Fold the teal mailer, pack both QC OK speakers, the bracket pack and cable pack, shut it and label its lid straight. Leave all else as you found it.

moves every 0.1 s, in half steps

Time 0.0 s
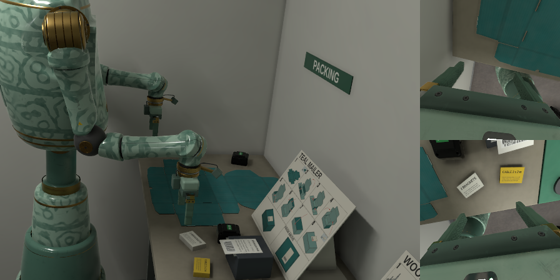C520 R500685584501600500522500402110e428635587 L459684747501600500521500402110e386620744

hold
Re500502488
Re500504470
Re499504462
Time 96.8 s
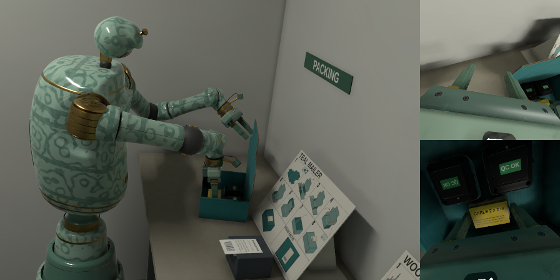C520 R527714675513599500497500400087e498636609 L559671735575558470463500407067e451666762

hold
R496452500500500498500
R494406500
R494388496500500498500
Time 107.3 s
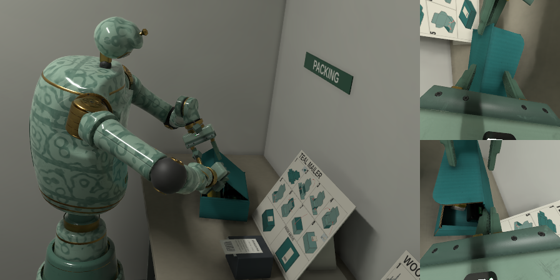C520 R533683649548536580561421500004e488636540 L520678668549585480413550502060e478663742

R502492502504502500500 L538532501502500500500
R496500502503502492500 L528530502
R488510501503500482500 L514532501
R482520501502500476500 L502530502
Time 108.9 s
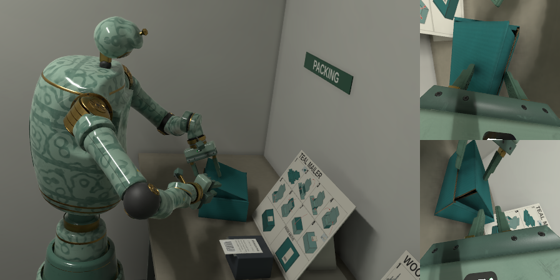C520 R525686639557521580537407499024e473649530 L519694668540590482409541503066e472669741

hold
R500498500
hold
hold
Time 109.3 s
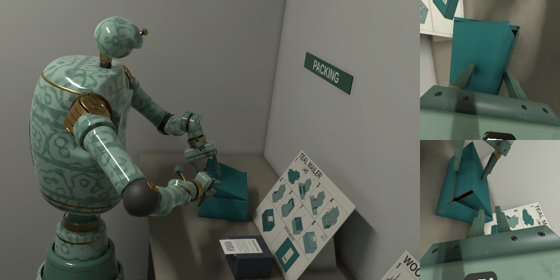C520 R525685638556522580538407499024e472648529 L519694668540590481409541503066e472669741

R497496460496508498500 L482514501499500516522
R496494418492516499500e458466453 L468526502500500532500
R495492402490518497500e448460448 L472526500501500536500
R495492404490518497500e442462450 L484522499500500532500
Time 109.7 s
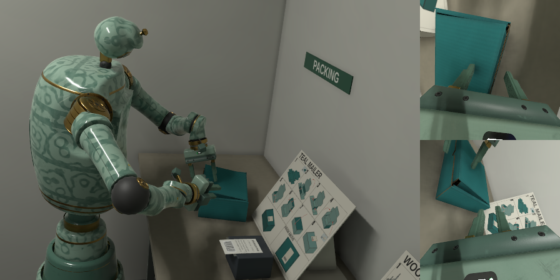C520 R525684624564525573536407500024e465642521 L515698668524595482403525503066e474668741

R495494404490520499500e438464454 L492524501500500522500
R495494404490520499510e437464461 L496524500501500510500
R495496404490518497500 L498518500
R497500404488518497500 L498502502500500502460
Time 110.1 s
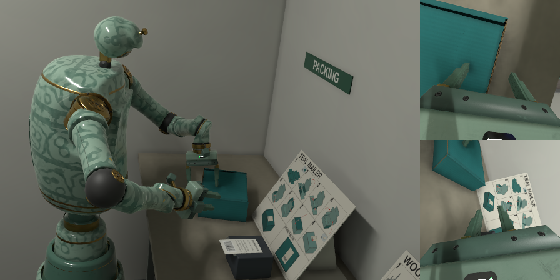C520 R524683603574529561535406502034e451634512 L514702668514597482401515503088e474668740

R497508406488520499500 L503466508500498504460
R497512406490520499500 L509432519500496504460e529458516
R495512404490520497500 L528434548498492504460e514458533
R495512404490520497500 L542464577496486506460e491470547
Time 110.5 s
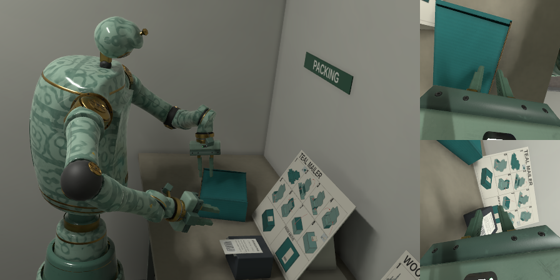C520 R523685582582532547534406505034e439628508 L517692673513598482401513500012e478661744

R497512406490518497500 L551482590494482506488e479478548
R497512412490518499500 L553488594494482506500e479480544
R496506444 L551488594496482506500e483480537
R499502480498504500500 L551488592496482506500
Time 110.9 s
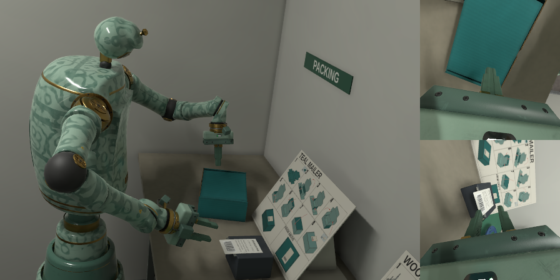C520 R522687564587534535534406507034e431624507 L528688693510597480401507486000e473657753

R500500498 L551488592496482506500
L551488594496482506500
L551488592496482504500
L546490585496484504500
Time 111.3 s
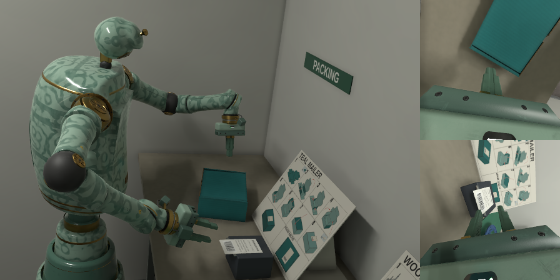C520 R522688564587534535534406507034e431624507 L539686713508597477404502473000e473652758

L528494554
L509498519500496500500
L500498500
hold
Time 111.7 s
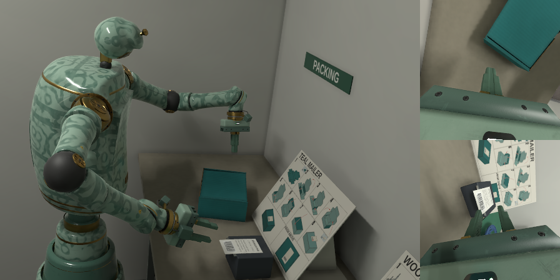C520 R522688564587534535534406507034e431624507 L543685720508597476405500469000e473650758

R502506502500500498500
R509534509501500486500
R515562517504500476500
R524558520504500478500
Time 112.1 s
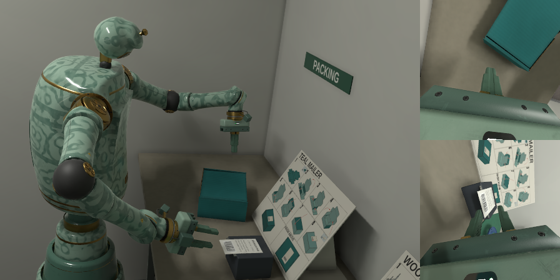C520 R524694566590525535525403505034e438631508 L543685720508597477405500469000e473650758

R530542520503500484500
R535520513501500492500
R535504509502500498480
R522496504500500500500
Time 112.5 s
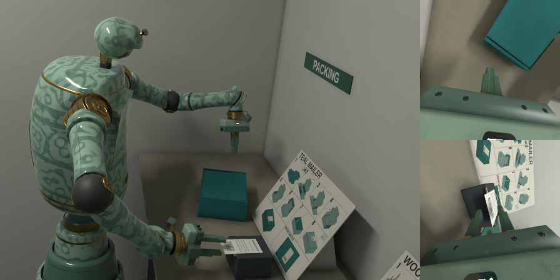C520 R532700570592517536517402503020e446639512 L543685720508597477405500469000e473650758

R508494499
R500494500
hold
hold
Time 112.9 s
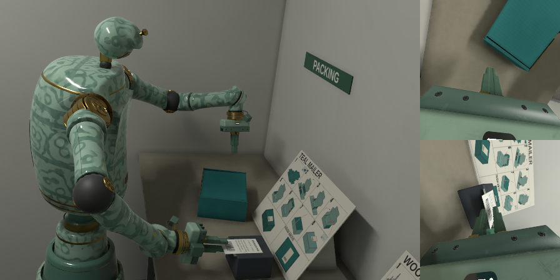C520 R533699570592517536517402504014e446639512 L543685720508597477405500469000e473650758

R500500500500500500486
hold
hold
hold
hold
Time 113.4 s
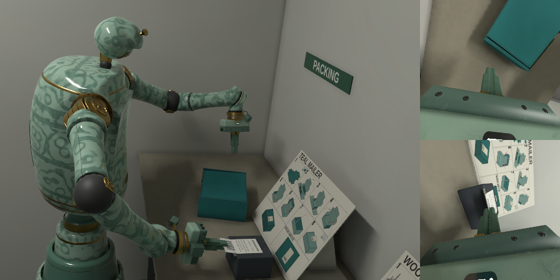C520 R533699570592517536517402504000e446639512 L543685720508597477405500469000e473650758

hold
R500476500e500482496
R502452502
R503430514500502500500
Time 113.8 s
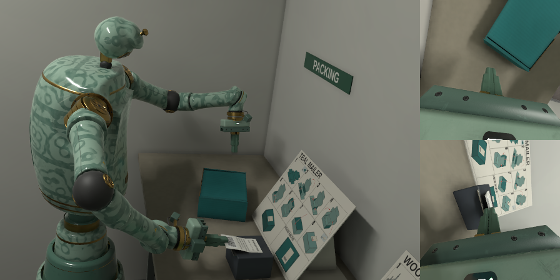C520 R533694570592518536517402504000e446635511 L543685720508597477405500469000e473650758

R500424532
R499446562500504498500
R497474588500506498500
R493490599500508500500
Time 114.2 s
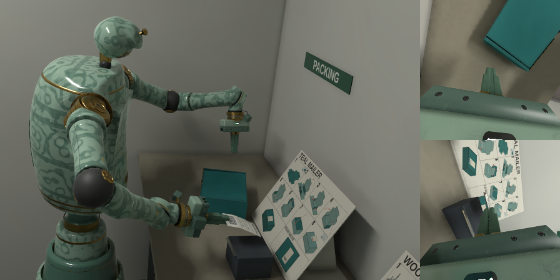C520 R533683582593517533517402503000e448635512 L543685720508597477405500469000e473650758

R491494601500508500500e569550541
R491496601500506500500
R493496601500506500500
R493498601500508500500
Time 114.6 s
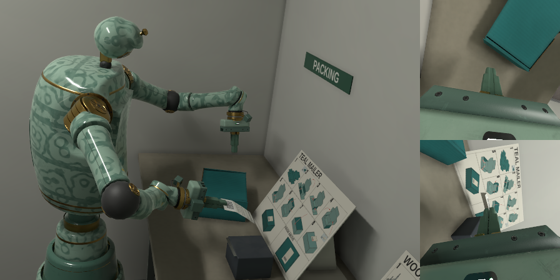C520 R531682604595518527518402503000e463648522 L543685720508597477405500469000e473650758

R491498599500508498500e556570582
R491500599500508498500e551568590
R491500599500508500500e541568597
R493500601500508500500e530566602
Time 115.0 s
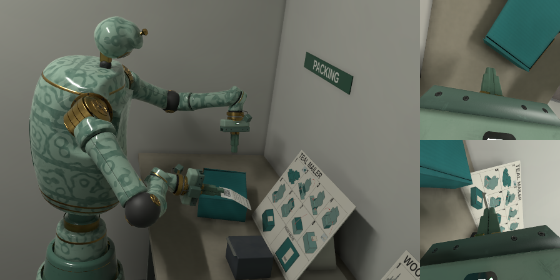C520 R530682626596517521517402502000e474663541 L543685720508597477405500469000e473650758

R491502601500506500500e520560607
R491504599500506500500e512552609
R491504599502508500500e506544612
R491504599502508500500e500536612
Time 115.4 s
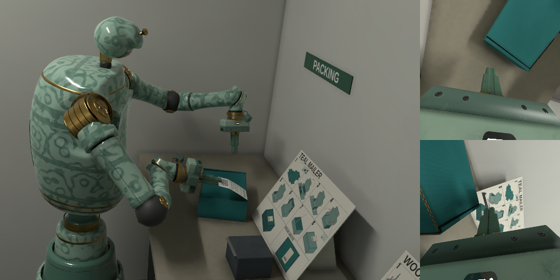C520 R528683647597517516518402500000e477674565 L543685720508597477405500469000e473650758

R491506601500506500500e496528613
R491506599500506500500e492520611
R491508591500506500500e488510603
R490526557
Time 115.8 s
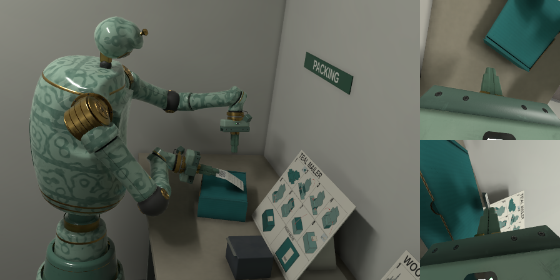C520 R526685669598517510518402499000e475679590 L543685720508597477405500469000e473650758

R489544519500500502500
R490552499
R490550499500500502500
R494532500500500502500
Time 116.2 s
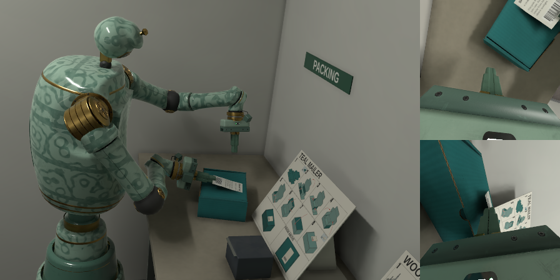C520 R524695671598518510519402499000e471681593 L543685720508597477405500469000e473650758

hold
hold
hold
R500492498 L499506458e512514479
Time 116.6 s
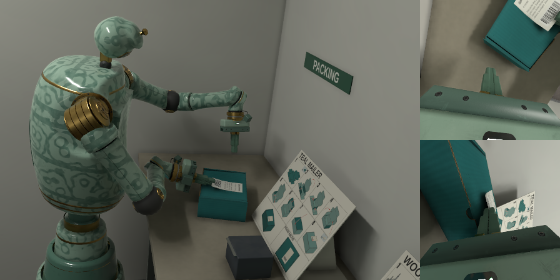C520 R524696671598519510519402499000e471682593 L543685720508597477405500469000e473650758

R500486498 L500512414500502500500
R498482498 L500516396
R496482498 L500514396
R486488503 L498514398500502500500
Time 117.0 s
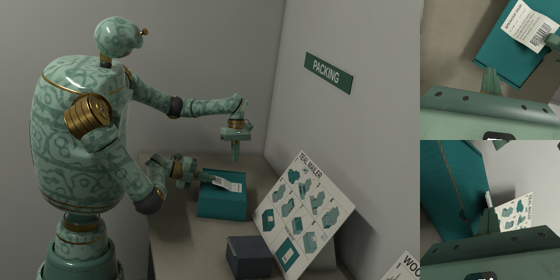C520 R524693671598519510519402499000e471681592 L543688700508597477405500469000e479654749

R478498506500502500500e493506511 L498514398
R482506505 L500516398
R494512502 L501518402500502500500
R498514500 L498530414e515524437
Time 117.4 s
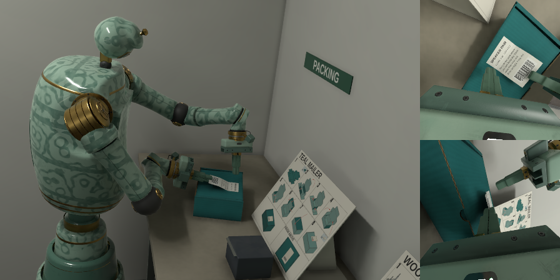C520 R521694672598519509519402499000e470682594 L544692678507597477404500471000e486657736

R500514500 L497542430
R498508500 L499542460
R498502500500500500514 L499532488
R500500500 L498518502
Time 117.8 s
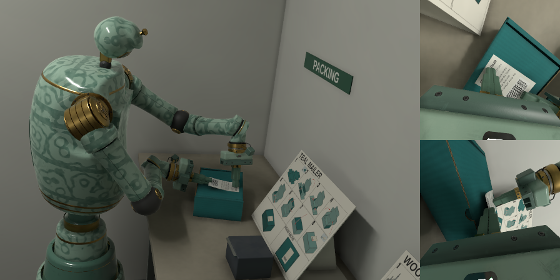C520 R521696672598519509519402499008e470682594 L543699668507597477404500471000e486661728

L498518502
hold
hold
hold
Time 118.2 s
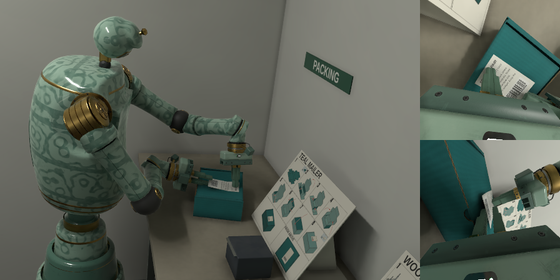C520 R521695672598518509518402499013e470682594 L543699668508597477404501471000e486661728

hold
hold
R494504498
R464500497
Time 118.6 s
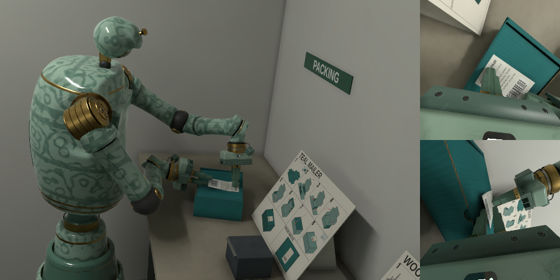C520 R521695672598518509518402499013e470682594 L543699668508597477404501471000e486661728

R437498495
R452498496
R483498491 L498516502
R507490463500494500500e519492452 L498504502
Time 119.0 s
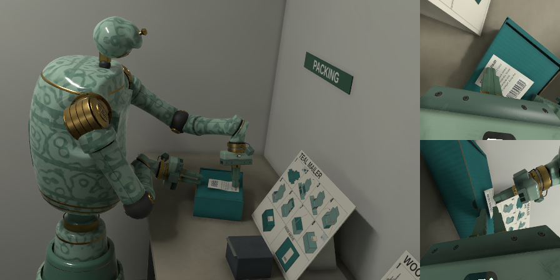C520 R512695671598519509519402499014e465686593 L543699668508597477404501471000e486661728

R517478429500488500500e533482409 L492492501
R520470412500486500500e534472389 L462488503
R516470417500488500500e528466396 L436492505
R508480449 L450498506
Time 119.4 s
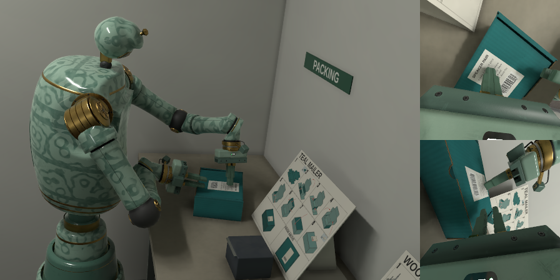C520 R516690654596519518519402501014e471681571 L536697669508597477404501471000e484662733

R503494484500498500500 L480500501
hold
hold
R505488462500496500500 L498514500
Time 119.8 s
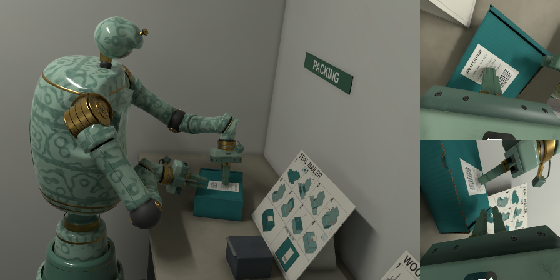C520 R516689652596519519519402501014e472679569 L534698669507597477404500471000e483662734

R514476425500490500500 L498526500
R519472408500486500500e516430387 L500520498
R519472410500486500500e510418387
R522472412500486500500e496414390
